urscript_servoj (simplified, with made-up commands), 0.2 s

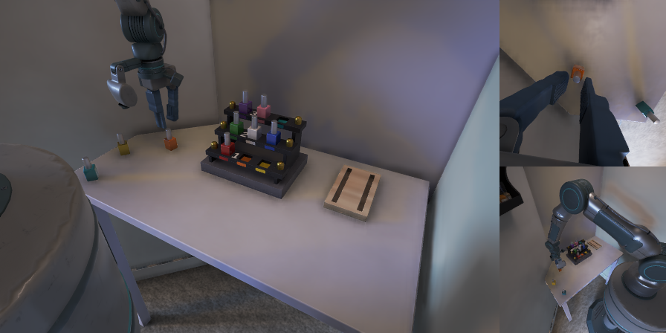R joints -19 56 96 0 28 -59, 571 181 91, -1 0 -100, -98 21 1, 25. Torso joints 293. Camera 7 -354 475, 73 35 -59, 42 -91 -1
servoj([-0.3236, 0.9741, 1.6793, -0.0014, 0.4911, -1.0298])
rq_move(185)
set_torso([0.293])

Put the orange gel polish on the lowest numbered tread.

servoj([-0.3232, 0.9805, 1.6774, 0.0027, 0.4834, -1.0318])
